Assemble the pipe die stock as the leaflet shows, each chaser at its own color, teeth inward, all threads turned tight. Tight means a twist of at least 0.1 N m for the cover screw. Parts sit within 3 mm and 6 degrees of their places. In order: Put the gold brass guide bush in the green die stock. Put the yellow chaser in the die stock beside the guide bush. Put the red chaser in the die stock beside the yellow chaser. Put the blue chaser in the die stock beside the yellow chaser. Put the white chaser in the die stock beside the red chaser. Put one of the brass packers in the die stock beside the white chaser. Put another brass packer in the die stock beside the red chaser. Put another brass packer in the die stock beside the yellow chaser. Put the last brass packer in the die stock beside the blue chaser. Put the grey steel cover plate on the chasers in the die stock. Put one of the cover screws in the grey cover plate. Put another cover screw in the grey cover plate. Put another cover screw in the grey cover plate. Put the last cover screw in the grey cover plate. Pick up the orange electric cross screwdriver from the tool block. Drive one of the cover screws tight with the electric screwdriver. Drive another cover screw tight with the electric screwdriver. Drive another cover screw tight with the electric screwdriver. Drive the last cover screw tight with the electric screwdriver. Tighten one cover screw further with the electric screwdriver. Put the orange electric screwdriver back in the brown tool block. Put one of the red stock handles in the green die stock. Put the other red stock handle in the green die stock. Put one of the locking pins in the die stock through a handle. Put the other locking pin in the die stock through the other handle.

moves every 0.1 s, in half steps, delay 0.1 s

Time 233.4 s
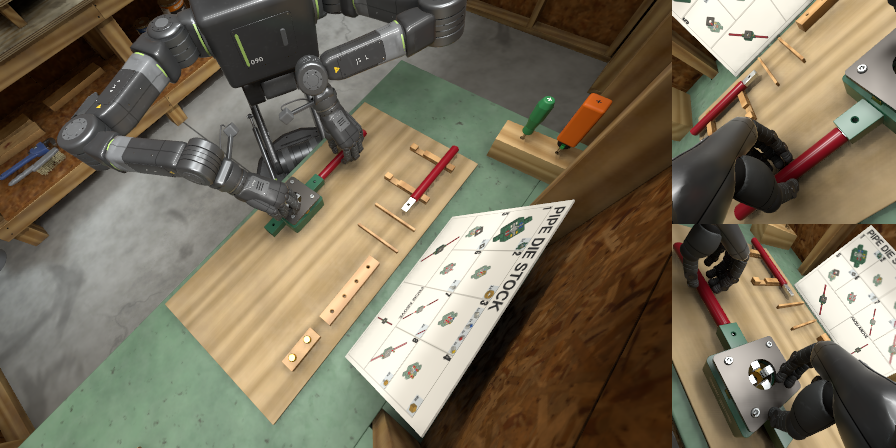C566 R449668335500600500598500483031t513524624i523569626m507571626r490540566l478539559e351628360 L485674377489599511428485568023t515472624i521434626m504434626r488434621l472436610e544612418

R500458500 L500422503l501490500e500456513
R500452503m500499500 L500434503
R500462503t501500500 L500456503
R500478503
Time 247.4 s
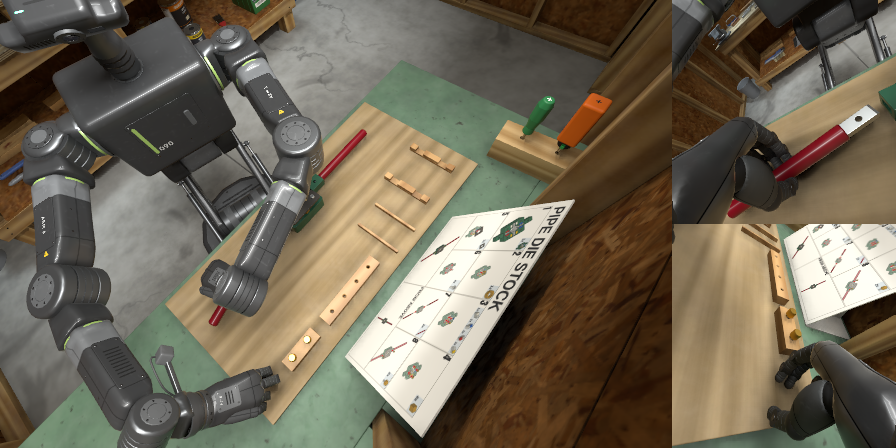C566 R440680238500600500594500534030t515525624i524569625m506569625r490540566l478539559e362634279 L424676292495600496589502454016t515469624i520438626m504438625r487438622l472441609e471629351

Rt499499501i500500501 L509472518467496508500
Rt499499501 L506472518468496507500
R497504503 L507476516472496505500e549496544
L507484516483496504500e534496531
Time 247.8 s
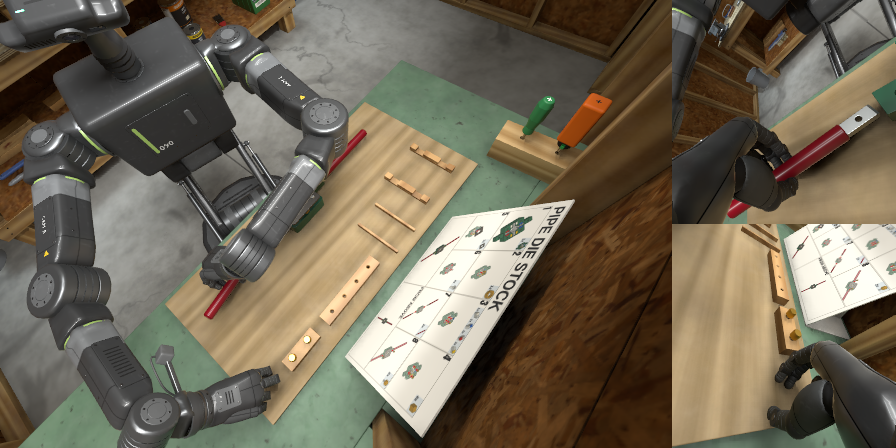C566 R440680238500600500594500534029t515525625i524569626m506569625r490540566l478539559e362634279 L425671294492596474590496457016t515469624i520438626m504438625r487438622l472441609e483629361

Rt499498500 L508492512493498502500
L505496510
L505496507
hold
